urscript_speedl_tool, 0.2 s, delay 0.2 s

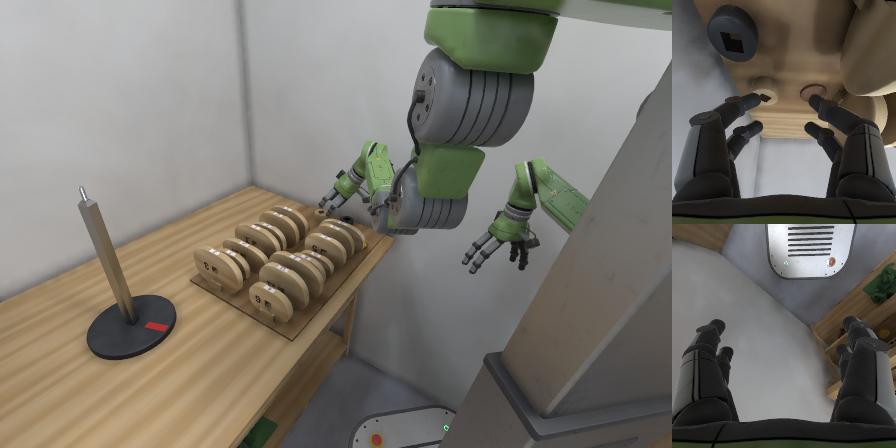R 469 506 662, 0 100 0, -98 0 -19, 126, tips 18 -74 147, 18 74 147, -18 74 147, -18 -74 147. L 23 530 970, -46 85 27, -50 0 -87, 53, tips 18 35 147, 18 -34 147, -18 -34 147, -18 34 147. Base. Camera 637, 4 53 85, 100 -8 0

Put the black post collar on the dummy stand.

speedl(in_tool([0.005, -0.001, 0.000, 0.00, 0.00, 0.00]), a=5) # right
rq_move(0) # right
set_thumb([0.000, 0.000, 0.000]) # right
set_index([0.000, 0.000, 0.000]) # right
set_middle([0.000, 0.000, 0.000]) # right
set_ring([0.000, 0.000, 0.000]) # right
speedl(in_tool([0.001, 0.003, -0.005, 0.00, 0.00, 0.00]), a=5) # left
rq_move(148) # left
set_thumb([0.000, 0.000, 0.000]) # left
set_index([0.000, 0.000, 0.000]) # left
set_middle([0.000, 0.000, 0.000]) # left
set_ring([0.000, 0.000, 0.000]) # left
set_base([0.001, 0.001, 0.00])
